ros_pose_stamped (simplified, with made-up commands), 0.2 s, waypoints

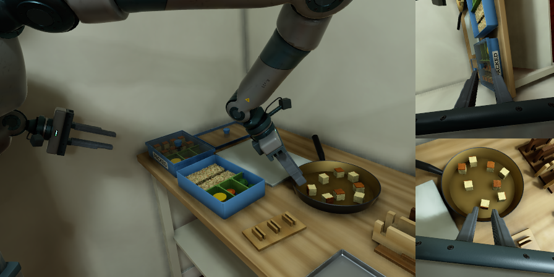R 270 -694 64, 1 -55 -84, -100 -2 0, 30. L 376 -139 157, 42 -79 -45, -25 37 -89, 30. Base. Camera -441 -532 512, 91 10 -41, 7 -99 -9
right_pose: {position: {x: 0.2700, y: -0.6935, z: 0.0641}, orientation: {x: 0.686, y: -0.669, z: 0.204, w: 0.199}}
right_gripper: {position: 0.0303}
left_pose: {position: {x: 0.3755, y: -0.1389, z: 0.1574}, orientation: {x: -0.224, y: 0.820, z: -0.514, w: 0.116}}
left_gripper: {position: 0.0300}
base: {forward: 0.0000, left: 0.0000, turn_left: 0.000}

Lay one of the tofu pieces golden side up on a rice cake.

right_pose: {position: {x: 0.2713, y: -0.7022, z: 0.0542}, orientation: {x: 0.675, y: -0.674, z: 0.213, w: 0.213}}
left_pose: {position: {x: 0.3758, y: -0.1393, z: 0.1573}, orientation: {x: -0.224, y: 0.820, z: -0.514, w: 0.116}}
base: {forward: -0.0001, left: -0.0001, turn_left: 0.000}
